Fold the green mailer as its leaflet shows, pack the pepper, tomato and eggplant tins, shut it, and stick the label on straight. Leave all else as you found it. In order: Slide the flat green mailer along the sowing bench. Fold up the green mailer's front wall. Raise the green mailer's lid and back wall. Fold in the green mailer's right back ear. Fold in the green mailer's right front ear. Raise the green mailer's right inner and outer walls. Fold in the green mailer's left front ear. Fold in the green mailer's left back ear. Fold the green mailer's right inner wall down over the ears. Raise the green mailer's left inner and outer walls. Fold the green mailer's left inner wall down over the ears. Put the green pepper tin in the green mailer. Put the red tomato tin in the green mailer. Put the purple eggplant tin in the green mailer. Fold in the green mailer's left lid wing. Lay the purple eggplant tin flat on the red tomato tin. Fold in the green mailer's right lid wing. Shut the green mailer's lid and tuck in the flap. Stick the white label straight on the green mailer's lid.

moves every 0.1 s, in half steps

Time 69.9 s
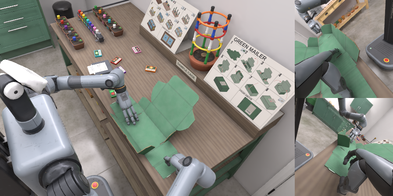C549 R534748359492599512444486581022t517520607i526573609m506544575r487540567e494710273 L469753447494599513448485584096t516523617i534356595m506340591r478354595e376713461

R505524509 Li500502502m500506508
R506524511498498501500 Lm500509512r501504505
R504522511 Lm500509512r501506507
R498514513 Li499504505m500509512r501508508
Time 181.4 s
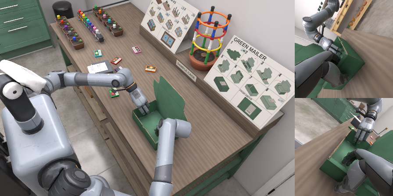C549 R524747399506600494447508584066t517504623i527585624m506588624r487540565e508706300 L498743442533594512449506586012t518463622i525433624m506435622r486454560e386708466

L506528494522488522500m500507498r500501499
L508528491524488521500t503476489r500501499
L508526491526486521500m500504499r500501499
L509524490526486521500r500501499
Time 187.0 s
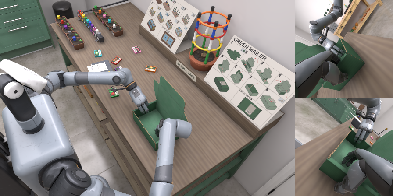C549 R524747399505600494447508584065t517504623i527584624m506587624r487540565e508706300 L498743442537593499453519586004t516460623i525440623m506439622r486457557e384709465

L505524496501500504500
L505532496
hold
hold
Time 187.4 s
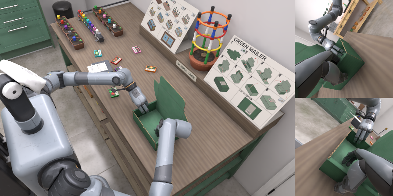C549 R524747399505600494447508584065t517504623i527584624m506587624r487540565e508706300 L498743442537593501453518586004t516460623i525440623m506439622r486457557e384709465

L505532496
R501520497
L504532499
L503532497504498511500
L504534494517492518500
R502522499 L506536492525490523500
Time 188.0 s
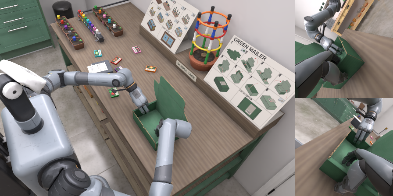C549 R524747399506600494447508585065t517504623i527584624m506587624r487540565e508706300 L498743442532594510449509585004t516460623i525440623m506439622r486457555e385708466

L508536491528490526500
L508536493522490522500
hold
hold
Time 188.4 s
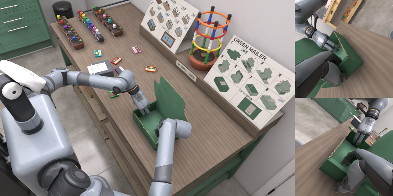C549 R524747399506600494447508584065t517504623i527584624m506587624r487540565e508706300 L498744442523594524444493582003t515460623i525441622m506440622r486457555e390706467

hold
L506514500490502514500t503485495i500505499m500504499
L508496499482502523500t501500500i500501500m500501500r500500501
L511488501479502524500t500501500i500499500m500499500r500500499
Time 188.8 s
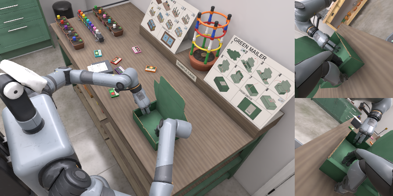C549 R524747399505600494447507584065t517504623i527584624m506587624r487540565e508706300 L498743442514598516445494584006t515463624i525440623m506440622r486457556e394705468

R501520497 L509486501479502520500t500500499i500498500m500498500r500500499
L506488500486502513500t500500499i500497500m500497500
L504496501t500500499i500497500m500497500
Lt501511499i501490501m500490501r500501504
